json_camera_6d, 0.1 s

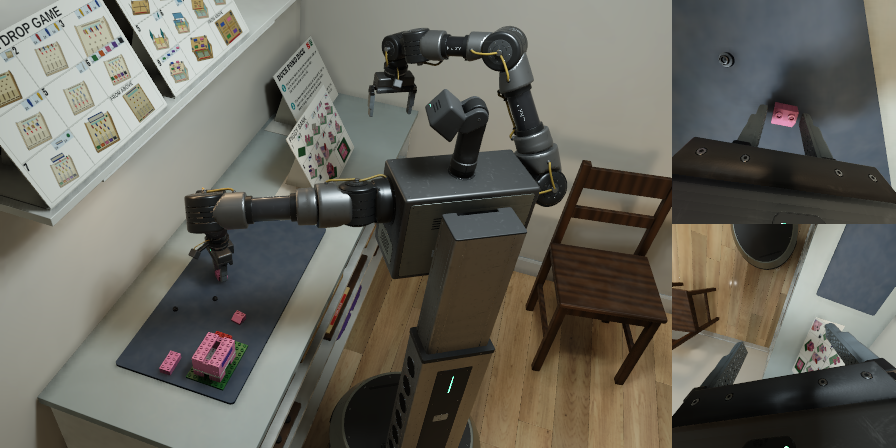R 163 -342 1887, -6 75 66, -97 10 -21, 110. L -367 153 1979, -6 75 65, -51 -59 63, 46. Base. Camera 2266, 6 -75 -66
{"right": {"position": [0.163, -0.342, 1.887], "rotation": [0.224, 0.650, -0.726, -0.973, 0.101, -0.209], "gripper": 0.110}, "left": {"position": [-0.367, 0.153, 1.979], "rotation": [-0.860, 0.293, -0.419, -0.507, -0.588, 0.630], "gripper": 0.046}, "base": [0.000, 0.000, 0.000]}

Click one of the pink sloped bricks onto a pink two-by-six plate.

{"right": {"position": [0.163, -0.342, 1.886], "rotation": [0.224, 0.650, -0.726, -0.973, 0.101, -0.209], "gripper": 0.110}, "left": {"position": [-0.367, 0.156, 1.981], "rotation": [-0.859, 0.293, -0.419, -0.508, -0.589, 0.629], "gripper": 0.046}, "base": [0.000, 0.000, 0.000]}
